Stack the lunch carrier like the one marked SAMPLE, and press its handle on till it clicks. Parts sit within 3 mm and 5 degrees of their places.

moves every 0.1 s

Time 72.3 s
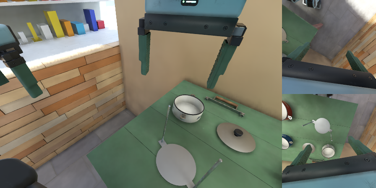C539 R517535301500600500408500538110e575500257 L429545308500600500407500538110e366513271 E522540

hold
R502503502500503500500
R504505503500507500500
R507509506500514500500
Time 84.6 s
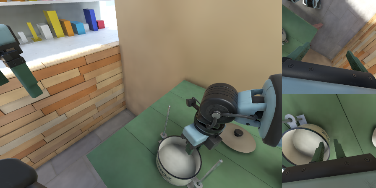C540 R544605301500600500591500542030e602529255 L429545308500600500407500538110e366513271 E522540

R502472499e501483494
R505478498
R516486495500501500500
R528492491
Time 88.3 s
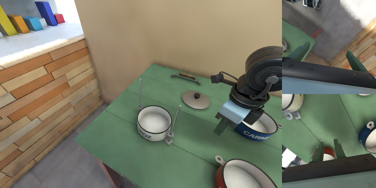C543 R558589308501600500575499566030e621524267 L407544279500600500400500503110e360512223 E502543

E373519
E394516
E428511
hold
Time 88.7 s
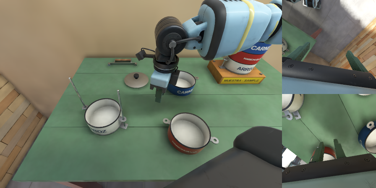C547 R514588327500600500536499593030e590523320 L394543231500600500410500456110e380511159 E474547

hold
hold
hold
hold
hold
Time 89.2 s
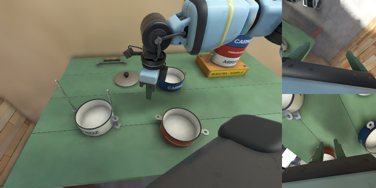C547 R509588328500600500531499595030e585523325 L395543225500600500413500451110e384510152 E471547

R501500500500500500515
R505501499
R512502497
R524503493500501500500
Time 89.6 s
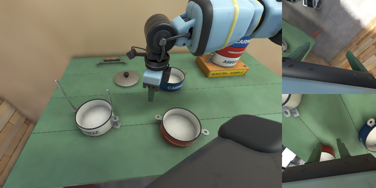C547 R513588327500600500531499595045e587523324 L395543225500600500413501451110e384510152 E471547

R535504491500502500500
R543505489500503500500
R548506488500503500500
R545507488500502500500
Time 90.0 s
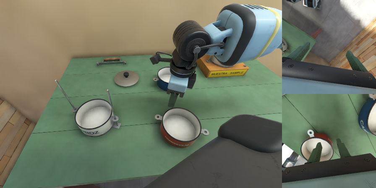C547 R531591322500600501535499594045e605529317 L394543225500600500413501451110e384510152 E471547

R539508489499502499500
R526509493
R513509497
R505505499
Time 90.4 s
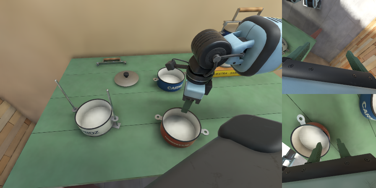C547 R541594319500600500536500593045e617535310 L394543225500600500413501451110e384510152 E471547

R501502500500500500500
R500500500
hold
R500501500
R500506500
R500513500e498500501
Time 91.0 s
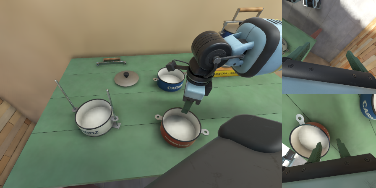C547 R541595319500600500536500593045e617535310 L395543225500600500413500451110e384510152 E471547

R500523500e498502502
R500529500
R500526500
R500517500
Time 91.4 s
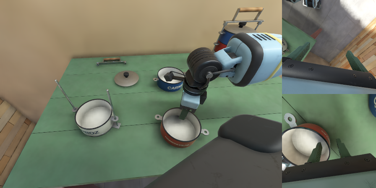C547 R541606319500600500536500593045e616537311 L394543225500600500413500451110e384510152 E471547

R500508500
hold
hold
R500500500500500500460
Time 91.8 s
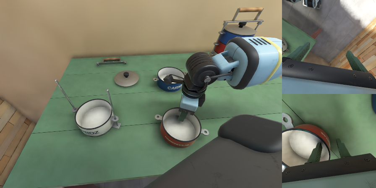C547 R541608319500600500536500593045e616538311 L395543225500600500413500451110e384510152 E471547

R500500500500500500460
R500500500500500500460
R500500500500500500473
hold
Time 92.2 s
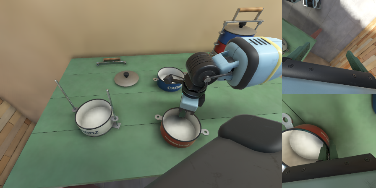C547 R541608319500600500536500593004e616538311 L394543225500600500413500451110e384510152 E471547

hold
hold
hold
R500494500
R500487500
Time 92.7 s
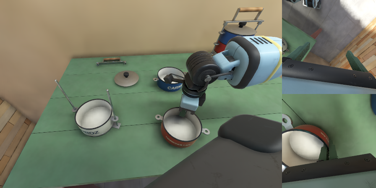C547 R541607319501600500536500593003e616538311 L394543225500600500413500451110e384510152 E471547

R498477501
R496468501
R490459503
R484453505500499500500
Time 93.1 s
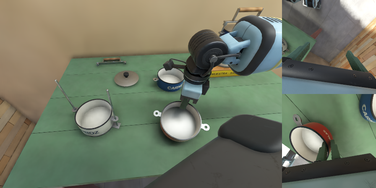C547 R538592320500600501536499593013e615534311 L394543225500600500413500451110e384510152 E471547

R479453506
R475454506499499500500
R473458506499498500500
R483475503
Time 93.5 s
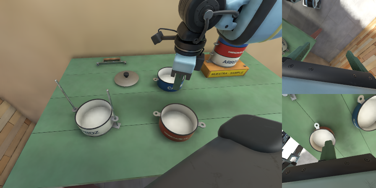C547 R528573323500600500534500594000e605525316 L395543225500600500413500451110e384510152 E471547

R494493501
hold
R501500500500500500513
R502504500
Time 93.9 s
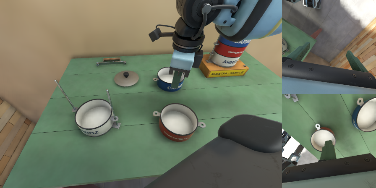C547 R527572323500600500534500594000e604523317 L394543225500600500413500451110e384510152 E471547

R505510501500499500535
R512522502
R518532503500498500540
R522537504500498500540
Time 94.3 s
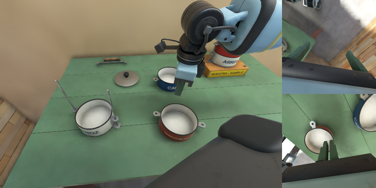C547 R533583324501600500531500595013e608529316 L394543225500600500413501451110e384510152 E471547

R522536504500498500538
R516529503500498500500
R508519502
R503511500
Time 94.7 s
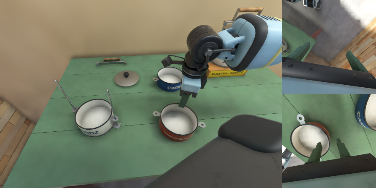C547 R539594325501600500529500596044e614536312 L394543225500600500413501451110e384510152 E471547

hold
R500500500
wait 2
R499505500
R499512500501499501500e499501500
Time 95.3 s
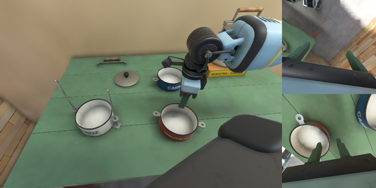C547 R539595325501600500529500596044e614536312 L394543225500600500413500451110e384510152 E471547

R500521500e500502500
R501528500500500500500
R500526500
R500519501
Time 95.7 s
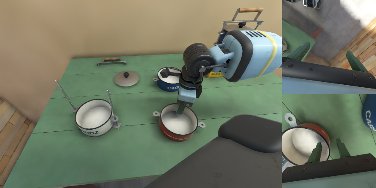C547 R539606325500600500529500596044e614538313 L394543225500600500413500451110e384510152 E471547

R500510500
hold
R500500500
R500499501500500500460
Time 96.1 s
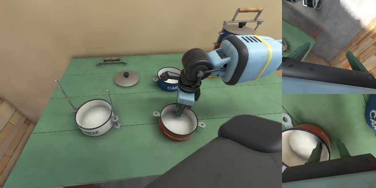C547 R539608325500600500529500596044e614539313 L394543225500600500413500451110e384510152 E471547

R500500500500500500460
R500500500500500500463
hold
hold
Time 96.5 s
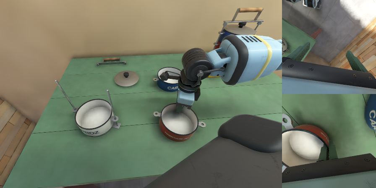C547 R539608325500600500529500596004e614539313 L394543225500600500413500451110e384510152 E471547

hold
hold
hold
R500494500
R499487500
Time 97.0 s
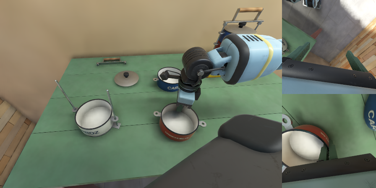C547 R539607325500600500529500596003e614539313 L394543225500600500413500451110e384510152 E471547

R498478501
R496469502
R491460504
R486454505e488479506
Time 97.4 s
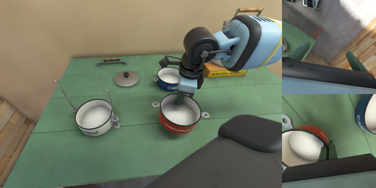C547 R536592326500600500529500596003e613535313 L394543225500600500413500451110e384510152 E471547

R481452506
R476453506
R472456506
R469457506
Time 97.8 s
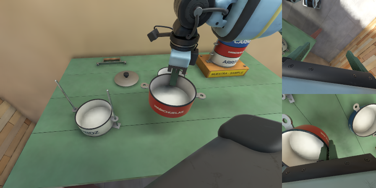C547 R525572329500600500529500596003e603525318 L394543225500600500413500451110e384510152 E471547

R466460505e466474509
R463463504500499500500e463473507
R459467503
R456470502
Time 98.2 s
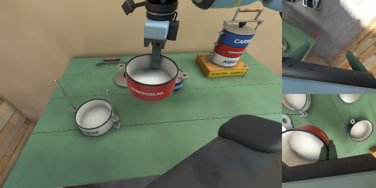C547 R509557331501600500528500596003e586514322 L395543225500600500413500451110e384510152 E471547

R453475502
R451480501
R449485500e450487499
R447490499e450490496
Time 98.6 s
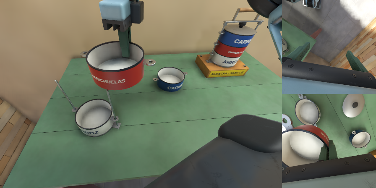C547 R487549332501600500528500596003e565508322 L394543225500600500413500451110e384510152 E471547

R447498498e449496495
R449505497e450501494
R455511498e456505494
R464515498e466508495
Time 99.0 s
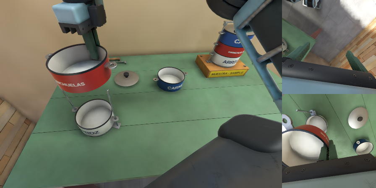C547 R467552331501600500528499596003e544507320 L395543225500600500413500451110e384510152 E471547

R477516499e480507497
R489512499
R497507500
hold
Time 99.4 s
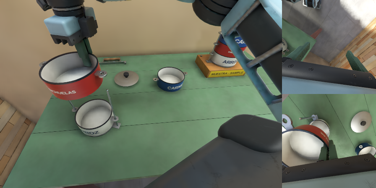C547 R462556330501600501528499596003e537510319 L394543225500600500413500451110e384510152 E471547

hold
hold
R501504500
R501509500
R500518500499500501500
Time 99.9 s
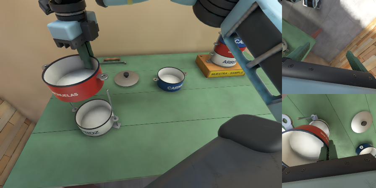C547 R462559330500600501528499596003e538511320 L394543225500600500413500451110e384510152 E471547

R499523500
R500523500
R500517500
R500512500
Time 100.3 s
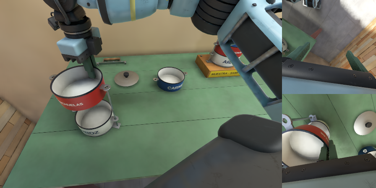C547 R462568330500600500528500596003e539515322 L394543225500600500413500451110e384510152 E471547

R500509500
R500507500
R500505500
hold
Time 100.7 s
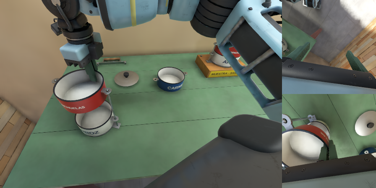C547 R462571330500600500528500596003e539517323 L394543225500600500413500451110e384510152 E471547

hold
hold
R500504500
R500510500
R500520500
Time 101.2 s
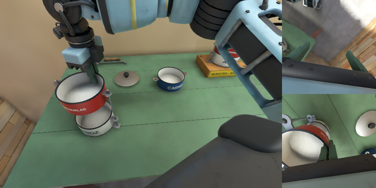C547 R462574331500600501528500596003e539518323 L394543225500600500413500451110e384510152 E471547

R500528499
R500534499
R500534500
R501528500
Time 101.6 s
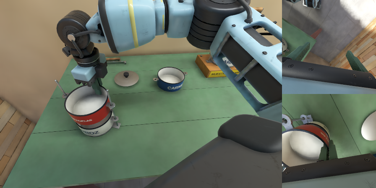C547 R462589330500600500528500596003e538524325 L394543225500600500413500451110e384510152 E471547

R500519500
R500512500
R500508499e499501500
R500504499
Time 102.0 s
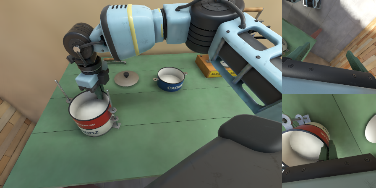C547 R462594330500600500528500596003e538527326 L394543225500600500413500451110e384510152 E471547

hold
hold
R500500500500500500526
hold
hold
